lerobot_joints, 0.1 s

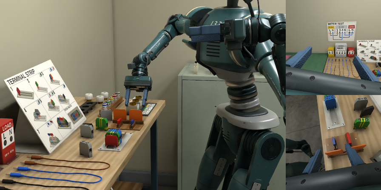R joints 92 97 -125 129 -80 30 -46, 323 -269 91, 32 58 -75, 87 -49 -1, 61. L joints -2 51 64 116 -78 76 -35, 371 465 458, 91 -41 -7, -41 -87 -26, 110. Torso joints 466. Base. Camera 841 1571 602, -28 -93 -24, -96 29 -2
{"right_j1.pos": 91.7, "right_j2.pos": 96.6, "right_j3.pos": -124.5, "right_j4.pos": 129.0, "right_j5.pos": -80.4, "right_j6.pos": 29.8, "right_j7.pos": -45.7, "right_grip.pos": 55, "left_j1.pos": -1.6, "left_j2.pos": 50.8, "left_j3.pos": 64.2, "left_j4.pos": 116.3, "left_j5.pos": -78.1, "left_j6.pos": 75.7, "left_j7.pos": -34.6, "left_grip.pos": 100, "t1.pos": 466.4, "forward.pos": 0.0, "left.pos": 0.0, "turn_left.pos": 0.0}

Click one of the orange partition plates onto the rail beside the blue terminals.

{"right_j1.pos": 89.1, "right_j2.pos": 94.2, "right_j3.pos": -126.3, "right_j4.pos": 128.0, "right_j5.pos": -83.9, "right_j6.pos": 26.0, "right_j7.pos": -44.0, "right_grip.pos": 55, "left_j1.pos": -1.6, "left_j2.pos": 50.8, "left_j3.pos": 64.3, "left_j4.pos": 116.3, "left_j5.pos": -78.1, "left_j6.pos": 75.7, "left_j7.pos": -34.6, "left_grip.pos": 100, "t1.pos": 466.4, "forward.pos": -0.1, "left.pos": -0.1, "turn_left.pos": 0.0}
